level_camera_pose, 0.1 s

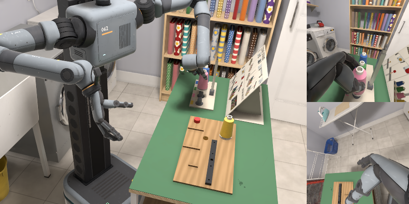R -73 623 840, 89 45 7, -27 64 -72, 96, tips 17 -13 122, 29 106 123, 6 107 125, -18 107 121. L 303 768 1481, 62 77 18, 28 0 -96, 40, tips 16 -18 123, 26 -74 125, 6 -75 125, -13 -42 57. Base. Camera 916, 2 54 84, 100 -4 0
R482656460589545507473564428096t500500500i500500500m500500500r500500500 L576692620562577518528500404040t500500500i500500500m500500500r500500500 B500500500

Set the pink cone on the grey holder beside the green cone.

L576693620561577518528500404025t502483496i499508499m500509498r500501500
